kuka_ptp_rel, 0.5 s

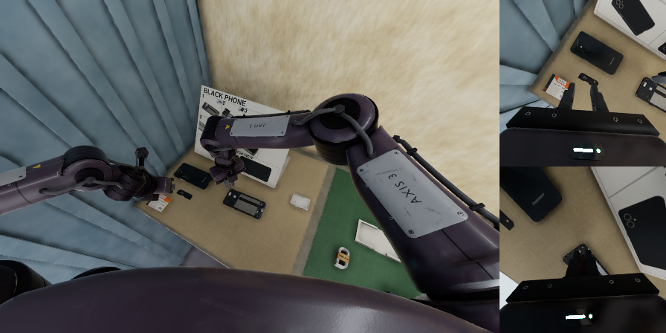R joints 92 -16 -120 62 -64 15 -47, 471 116 909, 0 -1 -100, 61 -79 1, 10. L joints 71 89 -91 134 -54 -33 -51, 404 322 971, 45 4 -89, 9 -100 0, 30. Torso joints 808. Base. Head 5 54. Camera 128 10 1510, 58 5 -81, 9 -100 0

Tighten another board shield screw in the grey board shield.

R: PTP_REL {A1 0.28, A2 -0.26, A3 -0.73, A4 0.06, A5 0.62, A6 0.78, A7 -58.84}
R: GRIP(0.1)
L: PTP_REL {A1 0.19, A2 -0.06, A3 -0.49, A4 -0.08, A5 0.31, A6 -0.16, A7 -0.17}
SET_torso({t1 1.3})
